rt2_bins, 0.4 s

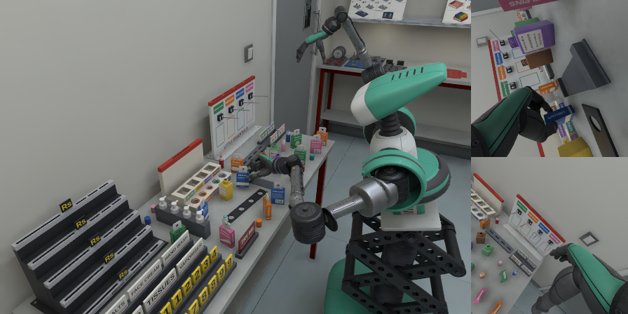R 444 -399 1237, 0 0 -100, 100 0 0, 96, tips 15 -12 123, 21 106 124, 4 106 125, -13 107 122, -28 104 102. L 601 67 881, 83 36 -43, -39 92 2, 7, tips 15 -31 124, 16 -62 126, 6 -45 63, -10 -43 56, -22 -42 51. Base. Camera 222 1205 1675, 30 -81 -51, -94 -34 -3

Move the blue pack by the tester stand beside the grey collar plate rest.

0 128 128 128 128 128 128 0 128 128 128 128 128 128 128 128 128 128 128 128 128 128 128 128 128 122 128 128 128 255 128 128 128 128 128 128 128 128 128 128 128 128 128 128 128 128 128 128
